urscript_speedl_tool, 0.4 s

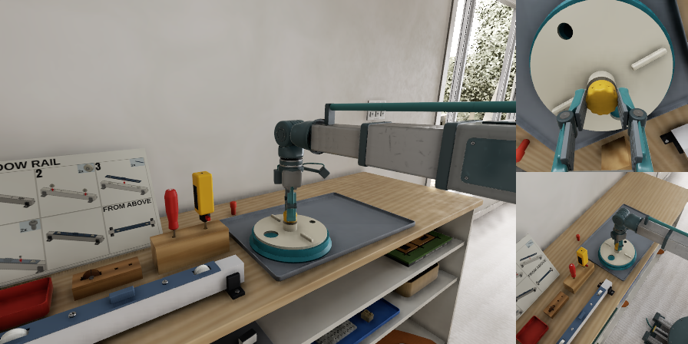R 88 306 715, 0 100 0, 1 0 -100, 37. Base. Camera 397, 0 25 97, 100 1 0

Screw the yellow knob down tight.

speedl(in_tool([0.000, 0.000, 0.001, 0.00, 0.00, 2.24]), a=5)
rq_move(182)
set_base([0.000, 0.000, 0.000])
